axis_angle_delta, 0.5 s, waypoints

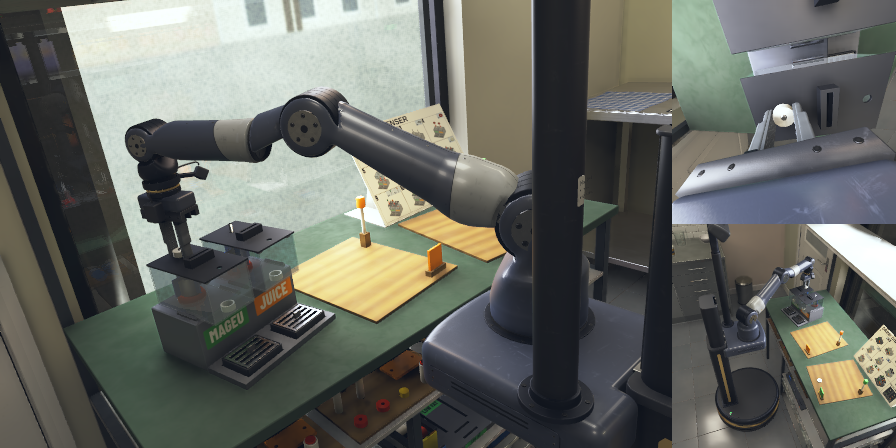R 638 335 217, -1 0 -100, -93 -36 1, 27. Base. Camera -357 668 620, 75 -55 -37, -62 -77 -13

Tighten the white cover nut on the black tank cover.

position: 0.0 -0.1 0.1; rotation: -0.01 -0.01 -1.00 62.5; gripper: 1.9
base: 0.0 0.0 0.0
